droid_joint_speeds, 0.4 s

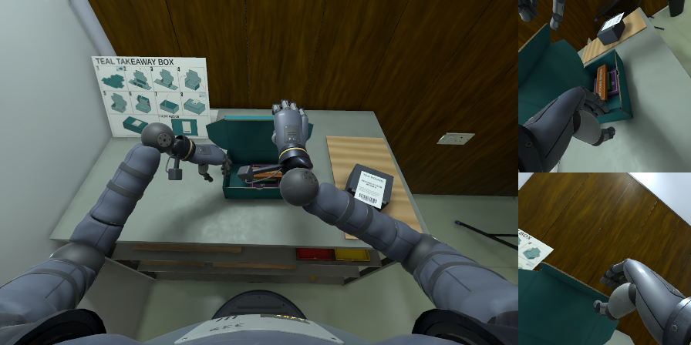R joints 31 24 -57 124 -38 -72 67, 550 -46 1068, 80 9 -59, 60 -2 80, 36, tips 15 21 124, 21 73 125, 4 72 125, -12 73 121, -28 75 109. L joints 27 28 -25 100 62 -82 -38, 504 132 889, 1 -2 -100, -34 94 -2, 31, tips 15 -24 125, 21 -70 126, 4 -70 125, -12 -70 121, -27 -72 110. Torso joints 735. Base. Head 0 54. Camera 120 1 1438, 59 0 -81, 0 -100 0

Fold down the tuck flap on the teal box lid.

[-0.07, 0.67, 0.42, 0.34, 1.10, 0.37, 0.22, 0.63, 0.000, 0.000, 0.000, 0.000, 0.000, 0.000, 0.000, 0.000, 0.000, 0.000, 0.000, 0.000, 0.000, 0.000, 0.000, 0.08, 0.05, 0.15, 0.12, 0.13, -0.18, 0.31, 0.57, 0.000, 0.004, 0.000, -0.003, 0.022, -0.003, 0.000, -0.005, 0.000, 0.000, -0.004, 0.000, 0.000, -0.004, 0.000, 0.001, 0.000, 0.000, 0.000, 0.00, 0.00]
